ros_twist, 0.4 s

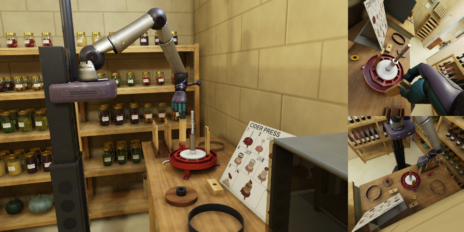R 491 66 246, 0 -1 -100, -33 -94 0, 11, tips 15 32 124, 23 59 125, 7 58 126, -10 41 63, -21 39 57. Base. Camera 199 -1204 515, 19 96 -20, 98 -20 -3

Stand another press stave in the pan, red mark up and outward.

twist: {linear: {x: 0.149, y: -0.102, z: 0.008}, angular: {x: 0.01, y: 0.00, z: -1.02}}
gripper: {position: 0.000}
thumb: {thumb_x: 0.000, thumb_y: 0.000, thumb_z: 0.000}
index: {index_x: 0.000, index_y: 0.000, index_z: 0.000}
middle: {middle_x: 0.000, middle_y: 0.000, middle_z: 0.000}
ring: {ring_x: 0.000, ring_y: 0.000, ring_z: 0.000}
little: {little_x: 0.000, little_y: 0.000, little_z: 0.000}
cmd_vel: {linear: {x: 0.000, y: 0.000}, angular: {z: 0.000}}
